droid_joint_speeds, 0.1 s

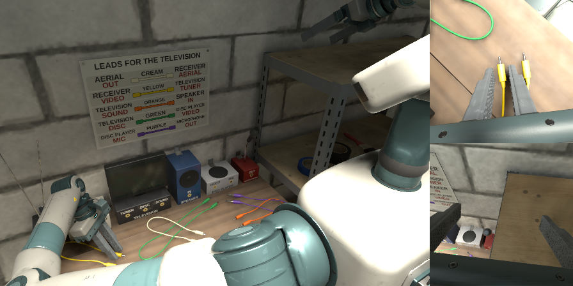R joints 3 126 33 120 105 -53 -127, 551 -329 621, 79 14 -59, 7 -99 -14, 128. L joints 48 50 -50 81 -94 98 -106, 566 373 18, -25 -31 -92, -78 63 0, 23. Torso joints 812. Base. Camera -127 425 817, 74 -43 -52, -48 -87 3

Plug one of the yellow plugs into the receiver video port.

[-0.01, 0.01, 0.00, 0.00, 0.00, 0.01, 0.00, 0.00, -0.02, -0.02, -0.01, -0.05, -0.02, -0.03, -0.04, 0.82, 0.000, 0.000, 0.000, 0.00]
